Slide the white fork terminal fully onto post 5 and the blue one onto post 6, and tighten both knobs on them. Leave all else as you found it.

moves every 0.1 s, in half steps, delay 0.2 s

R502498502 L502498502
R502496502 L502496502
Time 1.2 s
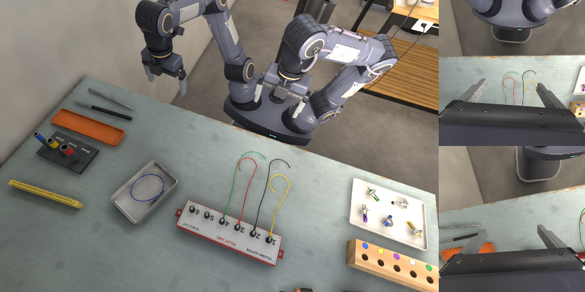C561 R470649386500600500589500455110e504613453 L553637359500600500589500455110e620609386

R502488500e500490498 L502488502e500490500
R502476500e500476498 L502478500e500476500
R502466502e500464500 L502466500e502464500
R502458502e500460500 L502458502e500460500
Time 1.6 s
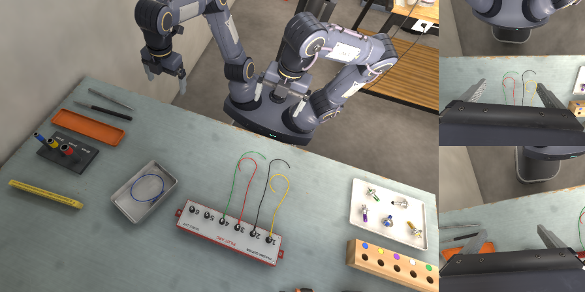C561 R470646386500600500589500455110e504610453 L553635359500600500589500455110e620607386

R502448500e498458496 L502448502e496458498
R502442500e498458494 L502444502e494458498
R502450502e498458498 L502450500e496458500
R504456502e500458500 L502456502e500458500
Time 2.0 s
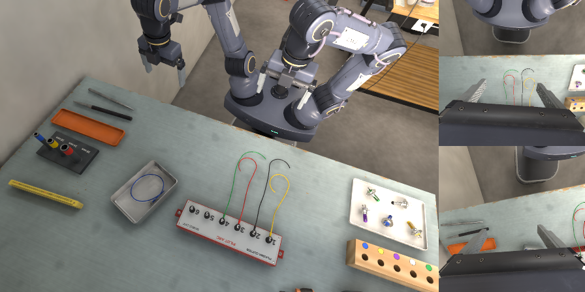C561 R470636386500600500589500455110e503601453 L553625359500600500589500455110e619598385

R502456502e500458500 L504458502e500458500
R502458502e500460500 L504460500e502460500
R502456502e500458498 L502456500e500458500
R502460500e500458500 L502460502e500458500
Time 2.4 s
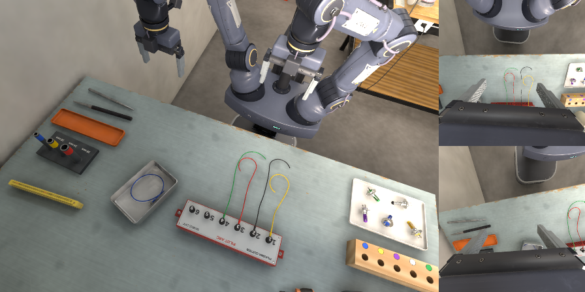C561 R470627386500600500589500455110e503593453 L553615359500600500589500455110e619589385

R502458500e500458500 L502458502e500458500
R502454502e500458500 L502456502e500458500
R502452502e500458500 L502454502e498458498
R504458502e500458500 L502458502e502458500
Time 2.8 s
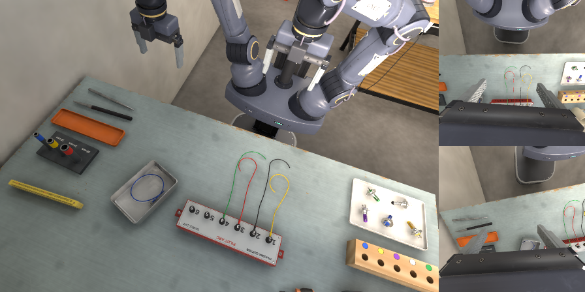C561 R470618386500600500589500455110e503584453 L553607359500600500589500455110e619580385

R504456500e500456500 L504456500e500456500
R502454502e500456500 L504456502e500456500
R502456502e500458498 L502456502e500458500
R502460502e500460500 L502460502e500460500
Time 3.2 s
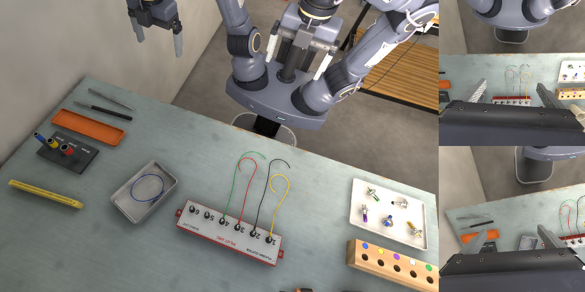C561 R470609386500600500589500455110e503574453 L553597359500600500589500455110e620571385

R502458500e498458500 L502458500e500458500
R502460502e500458500 L502460502e502458500
R502464502e500456502 L502464502e504456500
R504474502e500466502 L504476502e506466500
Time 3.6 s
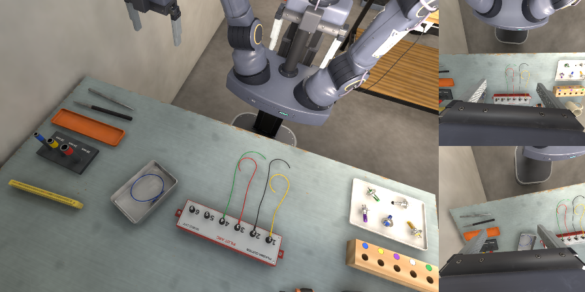C561 R470600386500600500589500455110e503565453 L553589359500600500589500455110e620562386

Re500480502 L504486500e502480500
hold
hold
R502496502
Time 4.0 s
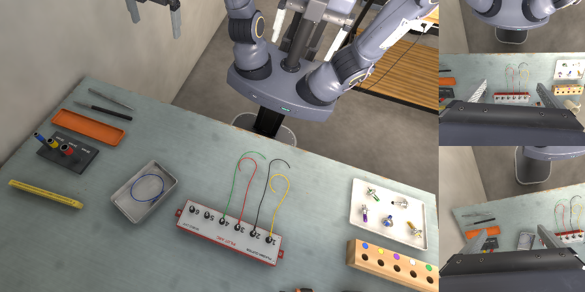C561 R470597386500600500589500455110e504561453 L553586359500600500589500455110e620557386

hold
R502496500500500500460 L502498502500500500460
R502502496500500500460 L500500502498500502460
R502512488498502500460 L498506500496498506460
R499526472496502500500 L494516496494494510460
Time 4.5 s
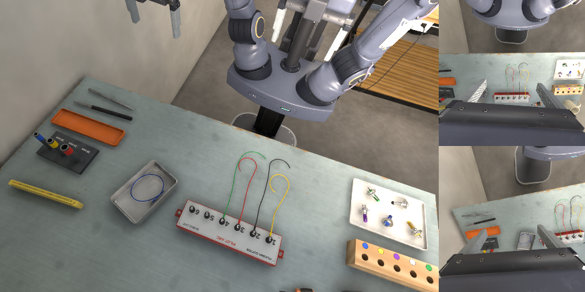C561 R470597386500600500589500455110e503561453 L553586359500600500589500455110e621557386

R497542454494504500500 L488528490490492516460
R494558434492506500460 L480538487487490522460
R492566424492506500460 L478544487483488527460
R492572420490506498460 L476548487481486529500
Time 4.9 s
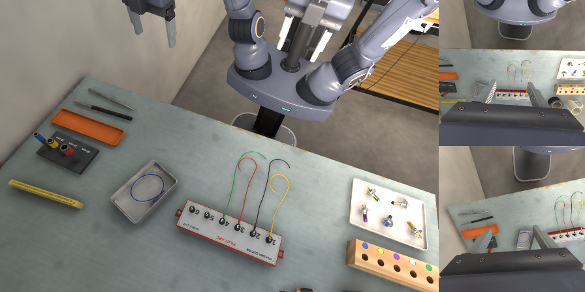C561 R469605379501600497588498453076e501562448 L551591357491599494591506459053e627557387

R492574418490506498460 L474548485481486531500
R492574418488506500470 L474546485483486531500
R491576414488506500500 L476548485483486531500
R492574418490508498500 L476546485481486531500
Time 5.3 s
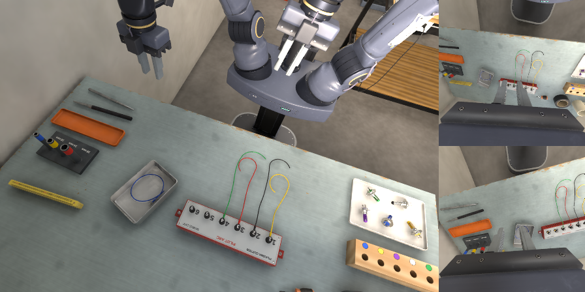C561 R466620361501600491586494449018e496567437 L545601354473594480592520467020e636556390

R492572418490508498500 L476544485481486531500
R492572418488506500500 L476546485481486531500
R492574416488506500500 L476546485481486531500
R490574416490506500500 L478544485481486531500
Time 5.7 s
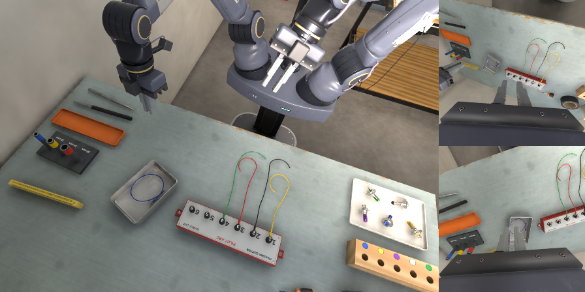C561 R464636344502599484583490446009e491574424 L539611350456583464589535473020e640556392

R490574416490508500500 L478544485481486531500
R492570420488508500500 L478542485483486529500
R492564426490506500500 L480540489483488527500
R492562430490504500500 L482538489485488524500
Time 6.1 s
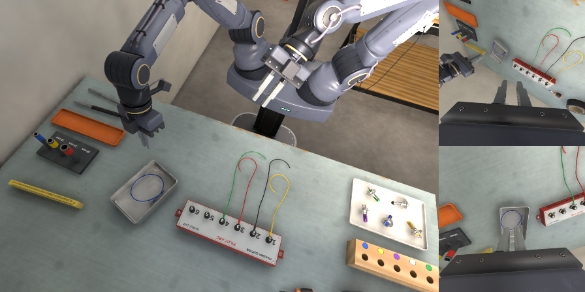C561 R462652326501597477580486442009e489586411 L534621346445566449583550476020e637556393

R492556436490504500500 L484536488485488524500
R492554440492506500500 L484534488485488524500e440502486
R495542454494504500500 L484530494489492518500e453512455
R497530470496502500500 L488522496492496514500e476522423
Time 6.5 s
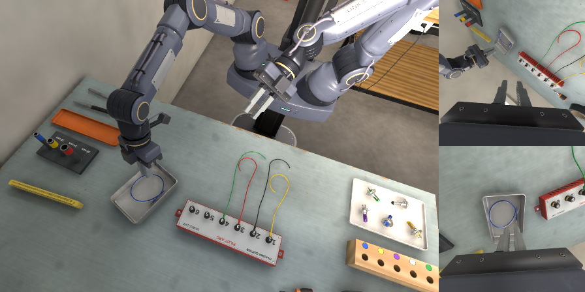C561 R460666311501596471578482441009e488599399 L530630343440550437575561476020e626555393

R499518482496502500500 L494510496494496512500e495530410
R502518484 L496508498492496510500e495538406
R500518484 L496508498494496510500e493544408
R500520486498500500500 L496506496496496510500e492540422
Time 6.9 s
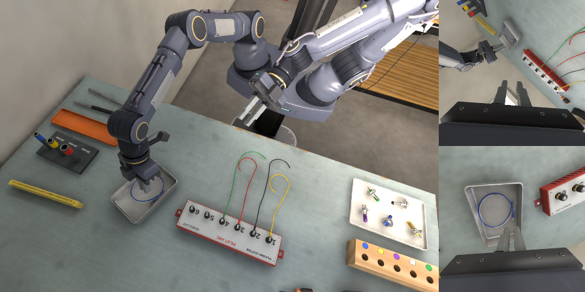C561 R459672305500595469577480440009e488605395 L527634342438540432570567476020e623561376

R502522490 L498504496496496508500e488532442
R502518494 L498502500496498506500
R502512498 L498502502
hold
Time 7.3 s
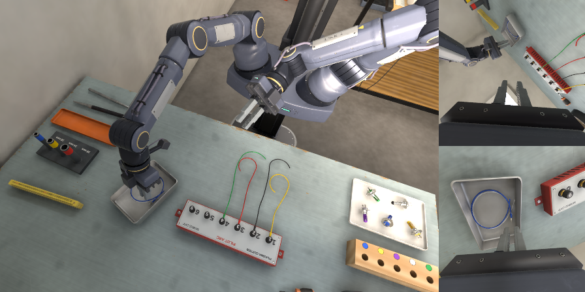C561 R459677302501595468577479440009e489610392 L526636341438534429567570475020e621567364

R500500502
hold
Le502506492
hold
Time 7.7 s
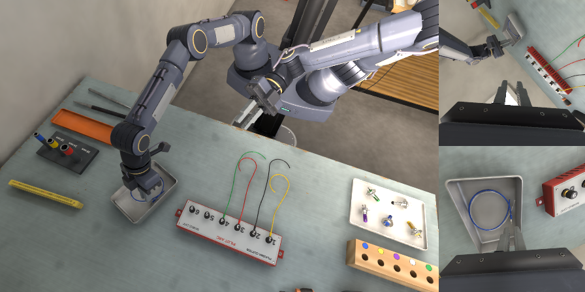C561 R459678301500595468577479440009e489611392 L526636341437533429566571475020e621568363

hold
hold
hold
hold
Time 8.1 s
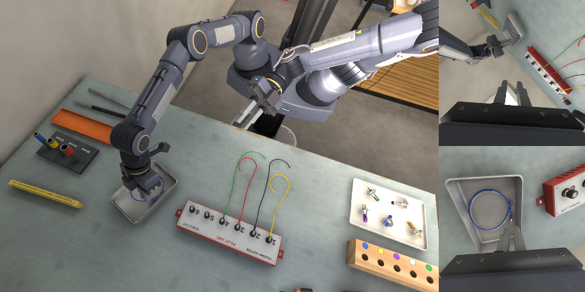C561 R459678301500595468577479440009e489611392 L526636341438533429566571475020e621568363

R504496504 L504498504
hold
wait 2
R502504500
R502510498
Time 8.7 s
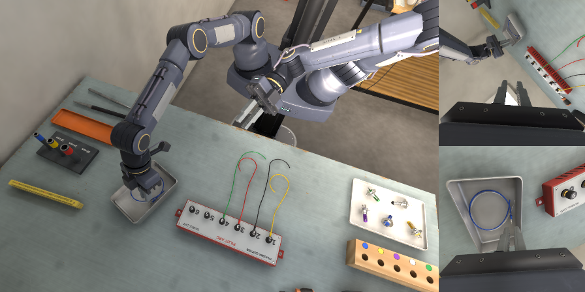C561 R459678302500595468577479440009e489610392 L526636342438533429566571475020e621568363

R502518496
R500522494
R500526494498500502500
R500522494
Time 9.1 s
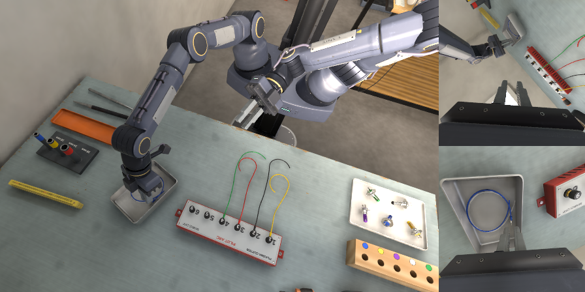C561 R459682300501595468577479440009e489613391 L526636342438533429566571475020e621568363

R502518496
R502514496
R502508498
R502506500
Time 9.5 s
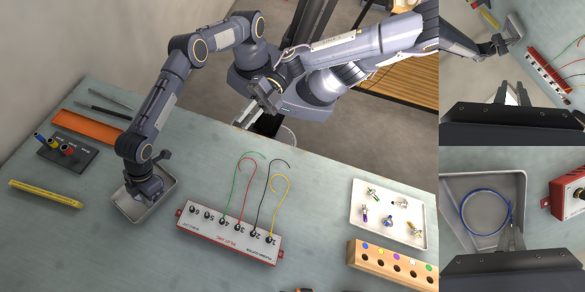C561 R459686299500594467577479440009e489616389 L526636341438533429566571475020e621568363

R502502500
hold
hold
R502498502500500500497
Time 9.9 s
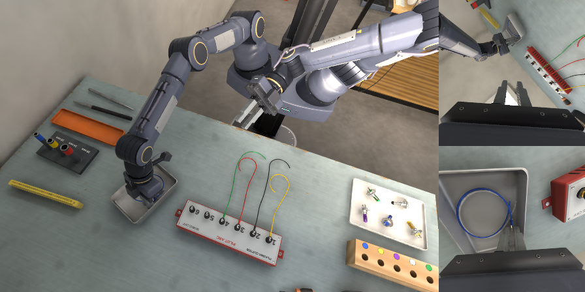C561 R459687298500594467577479440009e489617389 L526636341438533429566571475020e621568363

hold
hold
hold
R502496502500500500497
hold
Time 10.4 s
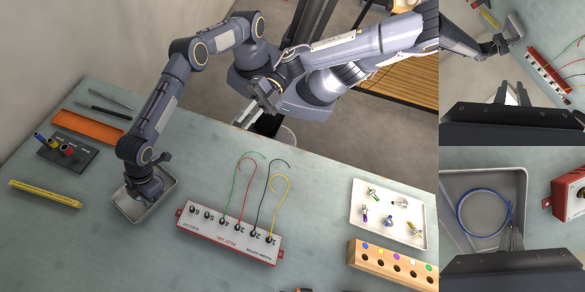C561 R459687298500594467577479440002e489618389 L526636341438533429566571475020e621568363

hold
hold
R502494506
R502488508
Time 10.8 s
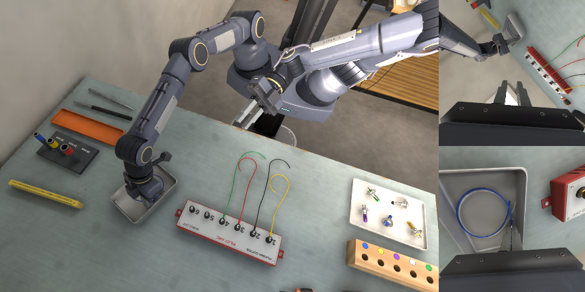C561 R459687298500595467577479440000e490618389 L526636341438533429566571475020e621568363

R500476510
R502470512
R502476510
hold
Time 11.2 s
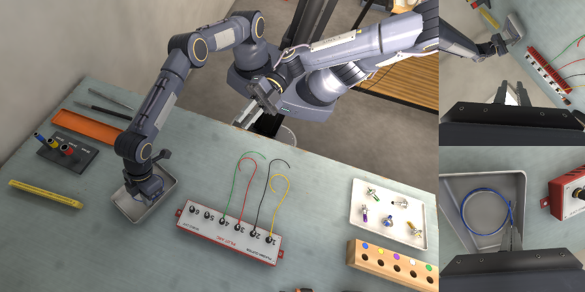C561 R459683300500594467577479440001e489613391 L526636341438533429566571475020e621568363

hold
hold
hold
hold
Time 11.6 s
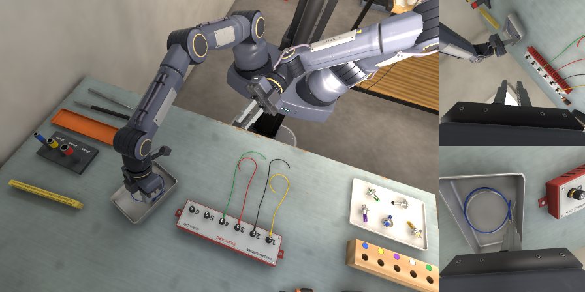C561 R459682300500595467577479440000e489613391 L526636341438533429566571475020e621568363

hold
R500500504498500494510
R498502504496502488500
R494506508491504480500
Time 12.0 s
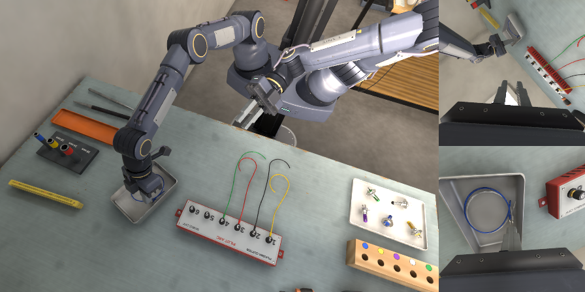C561 R459682300501594467577478440000e488613391 L526636341437533429566571475020e621568363

R494506508489504476500
R496504508491504478500
R500502506494502484500
R502502504
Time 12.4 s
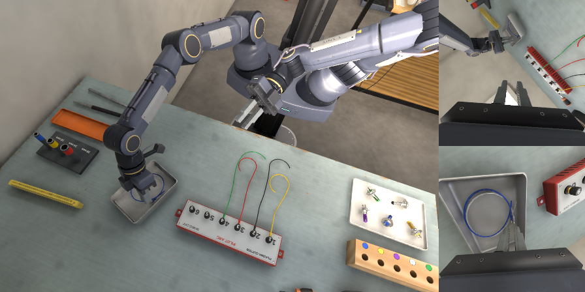C561 R458684302515591461570462440010e483617394 L526636342437533429566571475020e621568363

R500500502498500498500
hold
R502498502
hold
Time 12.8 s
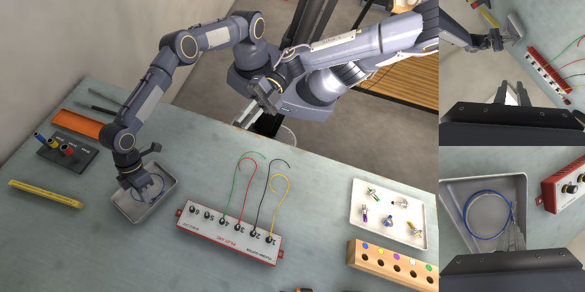C561 R457684302517590459569460440010e482618395 L526636341438533429566571475020e621568363

hold
R502502500502500500500
R504506498504500502500
R506510496
R504512496502500504500
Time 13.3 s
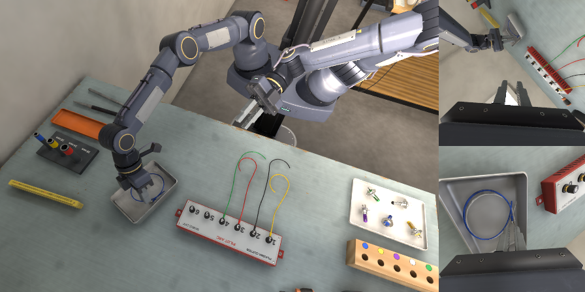C561 R457685301517590461569461440010e483619394 L526636342438533429566571475020e621568363

R504514496502500502500
R504510496
R504508498
R502504500500500500497
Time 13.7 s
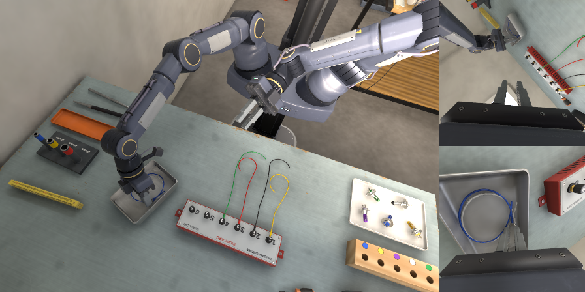C561 R458688300516591462570462439010e484623391 L526636341438533429566571475020e621568363

R500502504
R496502508500500500497
R496502508500500500497
R500500504500500502497
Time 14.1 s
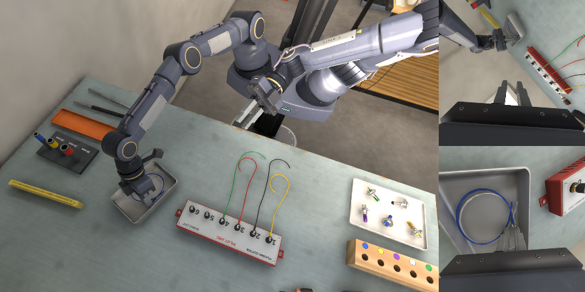C561 R458689300516591462570462439004e484623391 L526636342438533429566571475020e621568363

hold
R502500502500500500500
hold
hold
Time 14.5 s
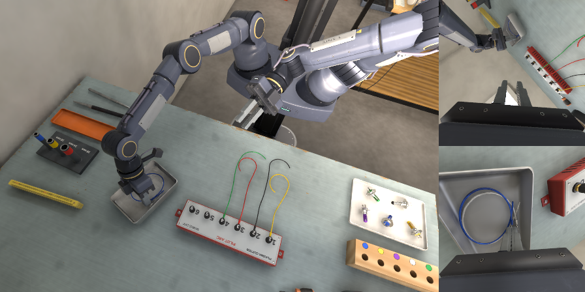C561 R457689300516591462570463439000e484623392 L526636342438533429566571475020e621568363

R502496504
R500488506
R498476512
R498464516
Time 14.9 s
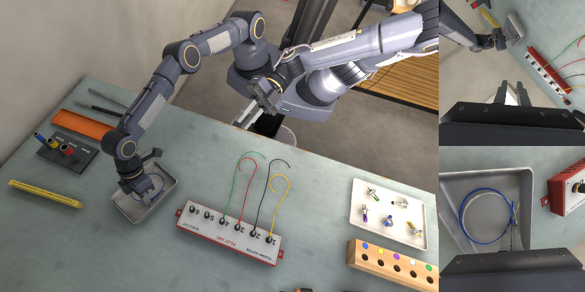C561 R457688301516591462570463439000e484622392 L526636341438533429566571475020e621568363

R503452520
R509444520498498498500
R523430521496496496500
R537422523494494494500
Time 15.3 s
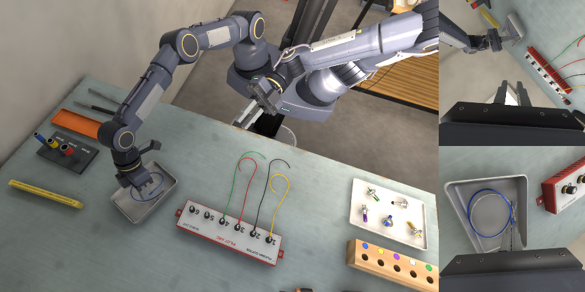C561 R457679304516591462570462440000e482613396 L526636342438533429566571475020e621568363

R551412523494492492500
R559408522494490490500
R563406520492490490500
R563408520492490490500
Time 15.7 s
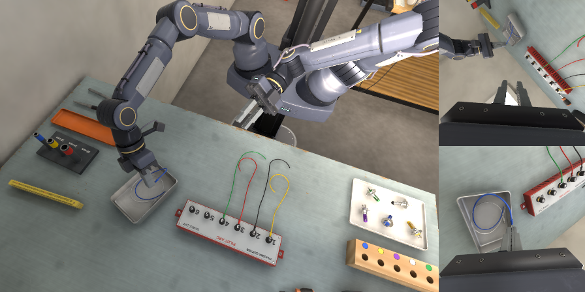C561 R467662309523588458571456445000e482598405 L526636342437533429566571475020e621568363

R563408522494490490500
R563408522494490488500
R561408522492490488500
R563406522492490490500
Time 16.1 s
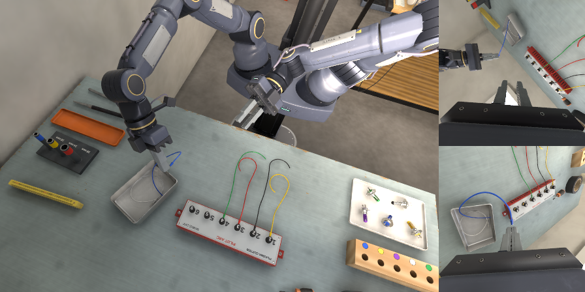C561 R479643313532584456571448453000e484587413 L526636342437533429566571475020e621568363

R561416522492490490500
R559436520492490490500
R551470521494492490500
R547508519494492490500
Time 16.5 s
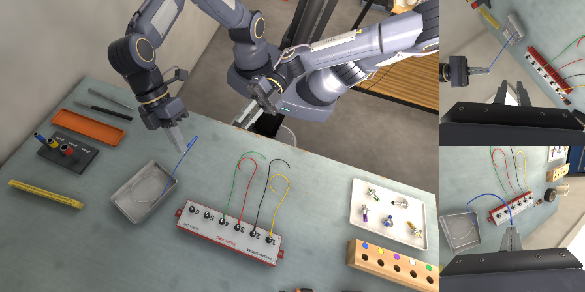C561 R492626317541578453570440461000e487580421 L526636342437533429566571475020e621568363

R541544517494492492500e481506521 L498502496
R539564519494492492500 L492504490
R543566521494492492500 L486508484e489518476
R545556523494494494500 L481510479e489530462
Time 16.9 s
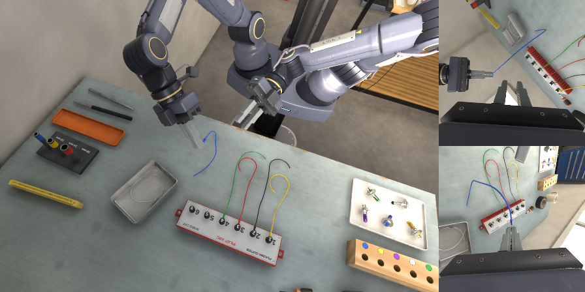C561 R500633321548573452568434468000e484579426 L525637340438533429566571475020e620569362

R543538523494494494500 L479510475e489536456
R541526521 L479510477e489538458
R526516515498498498500 L483508480e491528470
R518508509498498498500 L488506484
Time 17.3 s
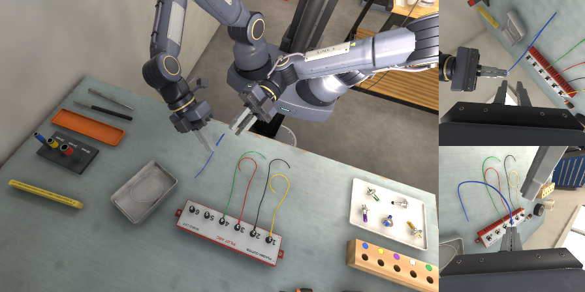C561 R509642325553569451566430473000e482580429 L521639335438533429566571475020e618576354

R510504506 L492504490
L496502496
hold
hold
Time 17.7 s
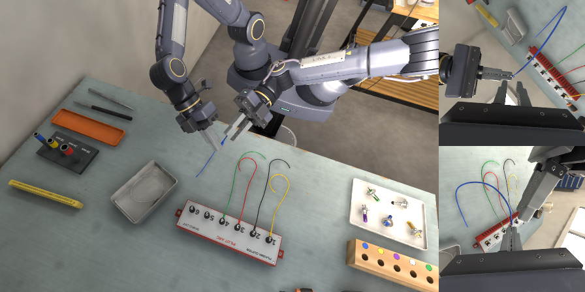C561 R511644326554568451566429475000e482580430 L518640333438533429566571475020e617578352

hold
hold
hold
L500500500500500500494
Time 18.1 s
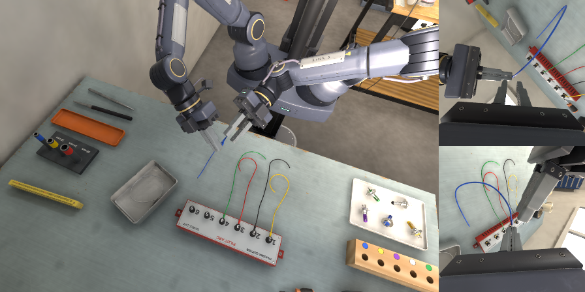C561 R511644326554568451566429475000e482580430 L519640333438533429566571475020e617578352

L496502496
L492508494498502500500e495520482
L488510492e493530472
L486512490498502500500e491530472
L490508492
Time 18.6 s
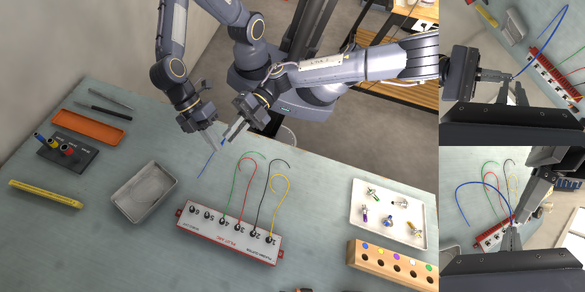C561 R511644326554568451566429475000e482580430 L517642331437533430566571474014e616582348

L494506496
hold
hold
hold
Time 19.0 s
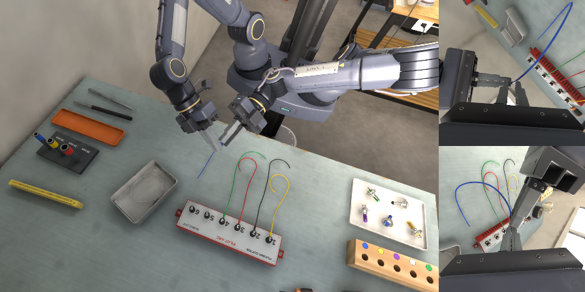C561 R511644326554568451566429475000e482580430 L515644330437532430566570473014e614584346

L502498502500500500486
hold
hold
hold
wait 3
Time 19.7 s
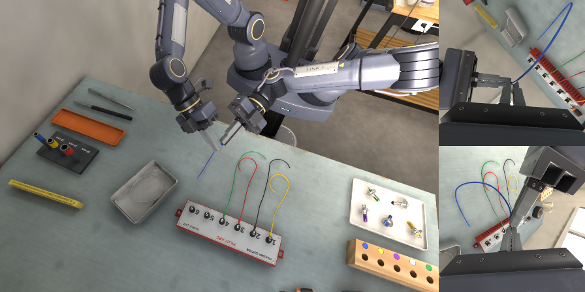C561 R511644326554568451566429475000e482580430 L515644330437533430566570473005e614584346

hold
R502500502500500500516
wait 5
R500496500500500500504
R496492498
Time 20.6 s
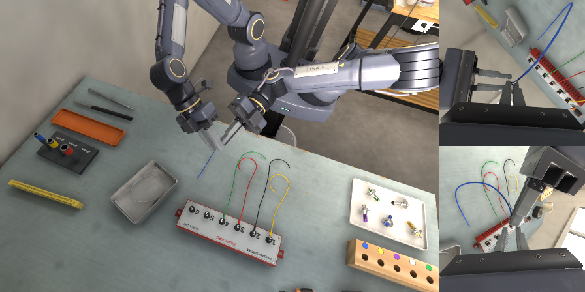C561 R511644326554568451566429475016e481580430 L515644330437533430566570473005e614584346

R488486492498498502500
R475478483496496504500
R467470469494494508500
R461464453488492514500
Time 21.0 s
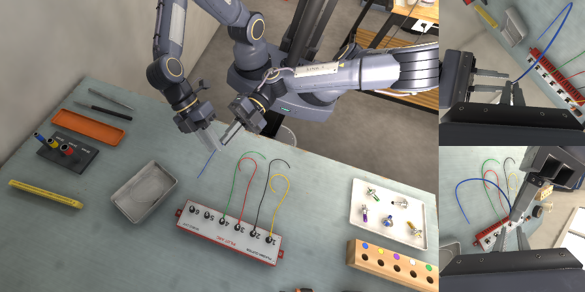C561 R507641323554568451568430477020e481581428 L515644330437533430566570473005e614584346

R456462441485488520500
R454464433481488525500
R456474431479486527540
R456492437479486527540
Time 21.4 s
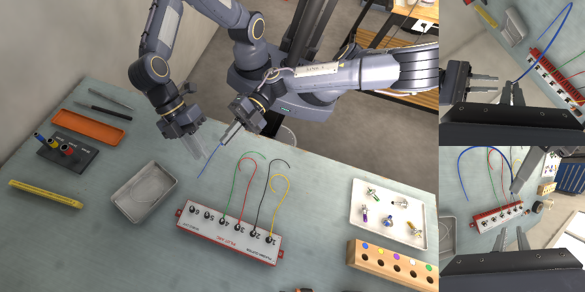C561 R499634312549570448577438489020e482585420 L515644330437533430566570473005e614584346

R458518445479486529540
R461544455479486529540
R463564463479484527540 L500500500
R461580467479484527540 L498506496498500496500
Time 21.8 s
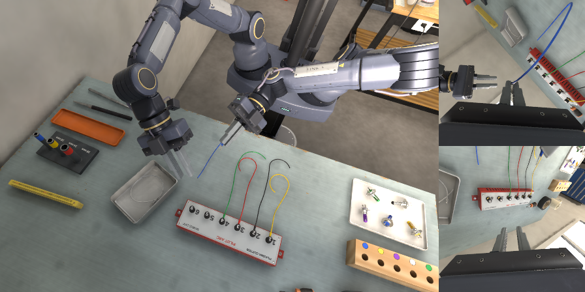C561 R490637300541571443589454506033e482592410 L515644330437533430566570473005e614584346

R461582469479486527540 L492516490496500488500
R461586469479486527540 L488528484493500480500
R465582471479486527540 L483540476489500474500
R469578473481488525533 L479548471487500470500
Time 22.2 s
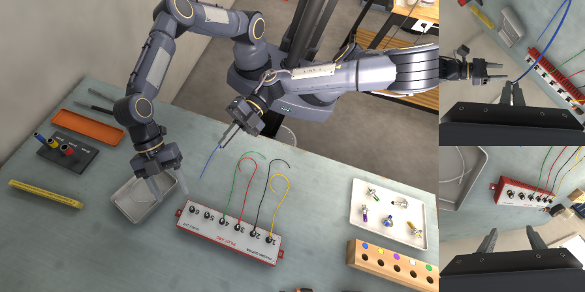C561 R481655292534569436594474523077e478604406 L513647328439536429571564471005e611585346

R473570479483490523500 L477550469487498466500
R482560487487490518500 L475550469487498464500
R490546492488492514500 L477550467487498464500
R496534496492496510500 L477552467487498466500
